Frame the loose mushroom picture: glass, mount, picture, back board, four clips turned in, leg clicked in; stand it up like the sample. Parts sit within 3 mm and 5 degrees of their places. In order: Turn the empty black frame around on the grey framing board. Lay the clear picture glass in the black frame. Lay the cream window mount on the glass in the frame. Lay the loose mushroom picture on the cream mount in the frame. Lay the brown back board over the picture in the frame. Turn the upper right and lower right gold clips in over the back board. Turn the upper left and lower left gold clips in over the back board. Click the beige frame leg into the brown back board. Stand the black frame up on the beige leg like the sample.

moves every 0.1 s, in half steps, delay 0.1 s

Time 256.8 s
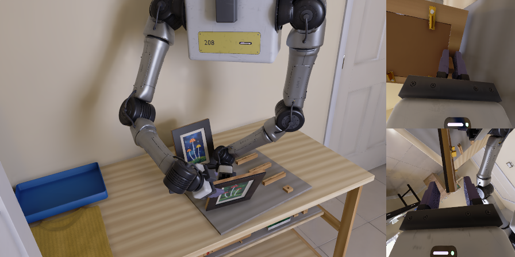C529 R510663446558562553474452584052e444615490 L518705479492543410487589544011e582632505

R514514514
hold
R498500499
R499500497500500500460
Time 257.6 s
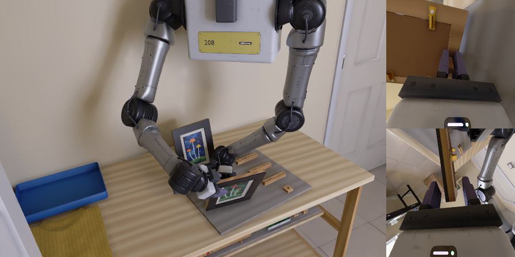C529 R512666448558562553474452584042e446617491 L518705479492543410487589544011e582632504

R500500500500500500462
hold
R500500500
hold
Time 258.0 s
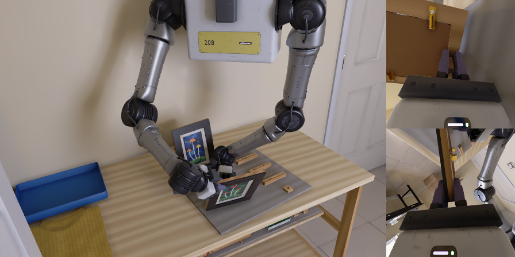C529 R512666448558562553474452584016e446617491 L518705479492543410487589544011e582632505

hold
hold
hold
L500500500500500500523
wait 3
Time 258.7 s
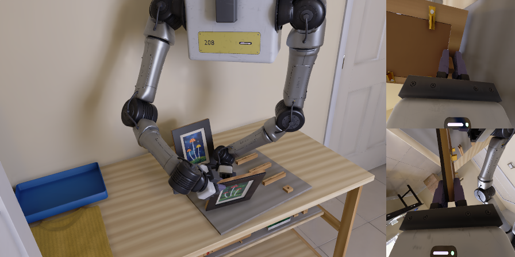C529 R513666448558562553474452584016e446617491 L518705479492543410486589544011e582632504

hold
hold
hold
hold
L508498508
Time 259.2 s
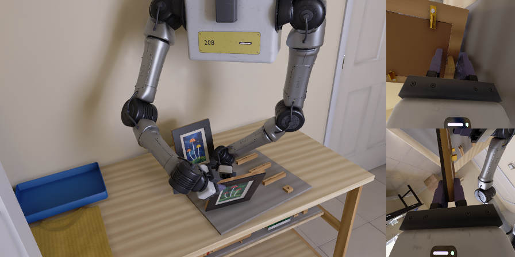C529 R513666448557563553474453584016e445617491 L518705479492543410486589544034e582632505

L524492521
L537490531
L541490532e538498507
L544482529
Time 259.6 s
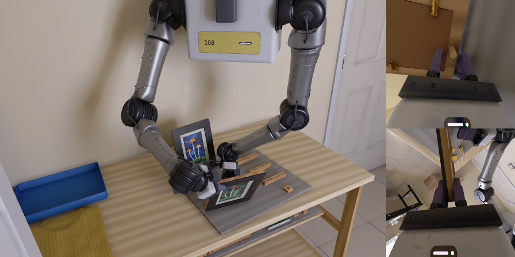C529 R513666448557563553474453584016e445617491 L524703483492543410487589544034e587632506

L553468524
R499494513493498495500 L564462523
R494484534480496492500 L568460520
R486478555470490488500 L565458521
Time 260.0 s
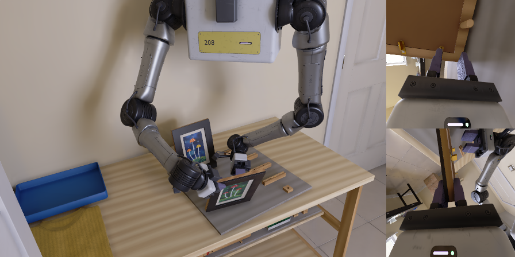C529 R513665450558564550473457586016e444617493 L536697489492543410487589544034e600631507

R483480560467484486500 L564458523
R483482560466480483500 L567458521
R480486559466478483500 L568458520
R474492556466480482500 L566458519
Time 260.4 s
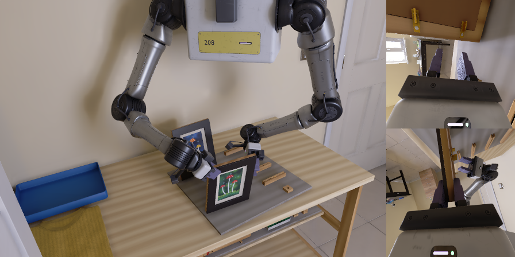C529 R509661462560571538459486590016e433618507 L550687493492543410487589544034e617626508

R471496555469484481500 L566460519e561474495
R473498549473490482500 L550468515
R477500538480494485500 L523484507
R480504528486496488500
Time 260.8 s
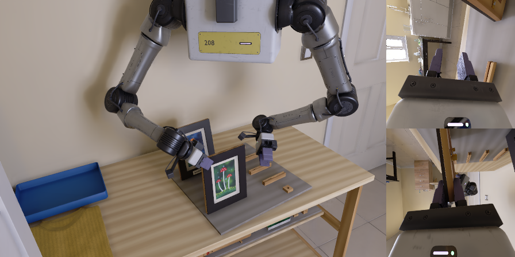C529 R504661474565571527450512586016e423616521 L562680497492543410487589544034e630620507

R481506525487498490500
R490506520490500492535
R495502511
R499500502
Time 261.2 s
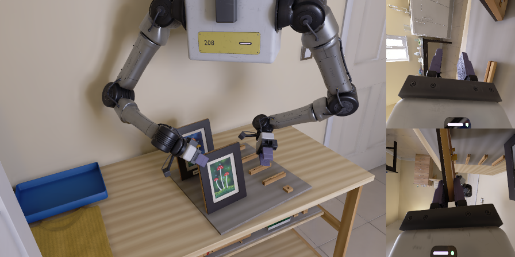C529 R500662478569569522451523584016e419614530 L562680497492543410486589544034e630620507

R500500500500500500500
hold
hold
hold
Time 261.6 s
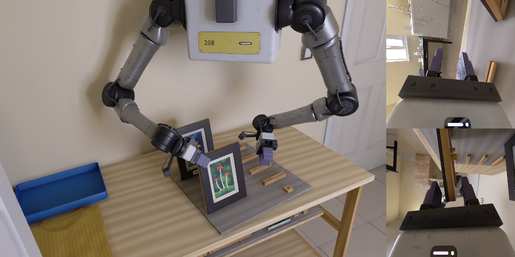C529 R500662479569569522451523584048e418614531 L562680497492543410486589544034e630620507

hold
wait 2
R480480492
R457458484500500500514
R439452479
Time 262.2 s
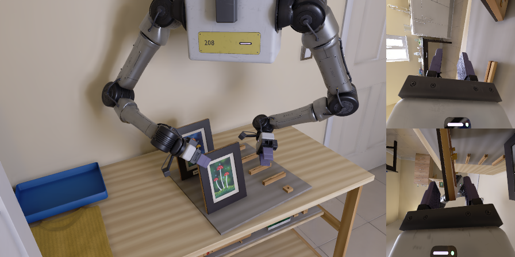C529 R499661478569569522451523584051e417613531 L562680497492543410487589544034e630620507

R438454476
R435456473
R434458470
R445466477
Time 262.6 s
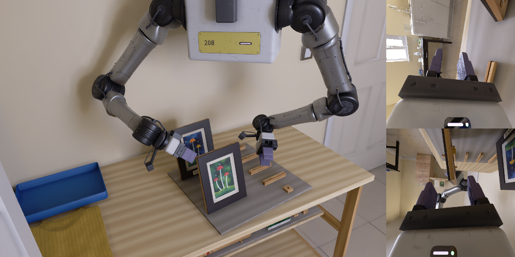C529 R486650473569569522451523584065e409606530 L562680497492543410487589544034e630620507

R463476485
R482488492
R494496498
R500500500
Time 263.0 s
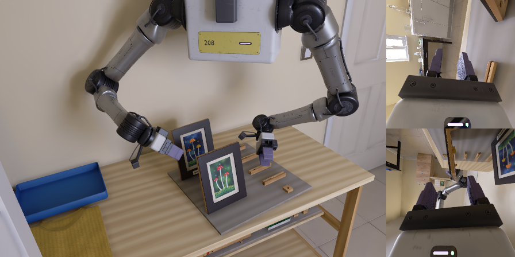C529 R477645469569569522451523584065e405601529 L562680497492543410486589544034e630620507

hold
hold
hold
hold
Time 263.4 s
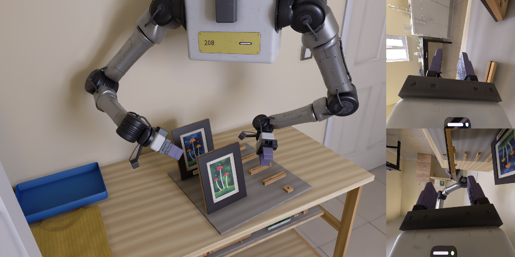C529 R477645469569569522451523584065e405601529 L562680497492543410487589544034e630620507

hold
hold
hold
hold
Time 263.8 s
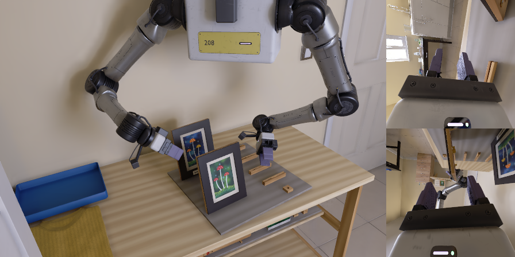C529 R477645469569569522451523584065e405601529 L562680497492543410487589544034e630620507

done
